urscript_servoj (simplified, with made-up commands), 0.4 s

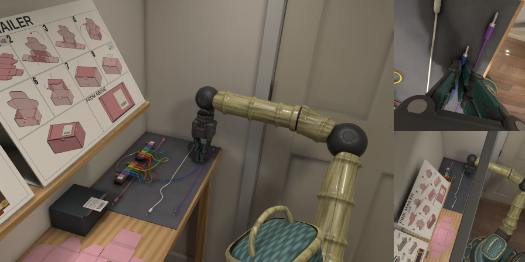R joints 164 42 25 92 -38 -90 84, 664 -400 20, -5 11 -99, -90 -43 0, 7. Torso joints 97. Base. Camera -118 454 763, 60 -64 -48, -70 -71 6
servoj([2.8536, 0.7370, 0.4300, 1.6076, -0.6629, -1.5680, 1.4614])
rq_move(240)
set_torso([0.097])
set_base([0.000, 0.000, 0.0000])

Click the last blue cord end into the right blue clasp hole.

servoj([2.8513, 0.7344, 0.4430, 1.5961, -0.6560, -1.5734, 1.4371])
rq_move(255)
set_base([0.000, 0.000, 0.0001])
